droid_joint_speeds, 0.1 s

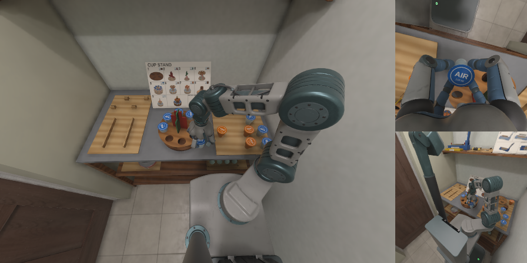R joints 49 -106 6 120 0 54 -2, 343 140 135, 0 0 -100, 52 86 0, 48, tips 0 -33 157, 33 0 157, 0 34 157, -33 0 157. Torso joints 590. Base. Camera 12 162 729, 54 -1 -84, -2 -100 0

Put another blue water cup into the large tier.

[-0.55, 0.10, 0.20, -0.55, 0.00, 0.34, 0.31, 0.79, 0.000, 0.000, 0.000, 0.000, 0.000, 0.000, 0.000, 0.000, 0.000, 0.000, 0.000, 0.000, 0.000, 0.000, 0.000, 0.00]
